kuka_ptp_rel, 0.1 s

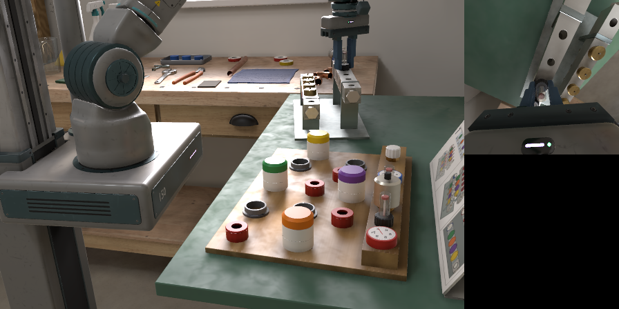R joints -57 46 -18 68 14 68 97, 487 466 137, 0 0 -100, -84 -54 0, 25. Torso joints 550. Base. Camera 483 -825 397, -21 91 -36, 98 21 -6

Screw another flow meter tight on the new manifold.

PTP_REL {A1 -2.04, A2 0.74, A3 -3.64, A4 -0.25, A5 2.38, A6 0.68, A7 9.76}
GRIP(20.7)
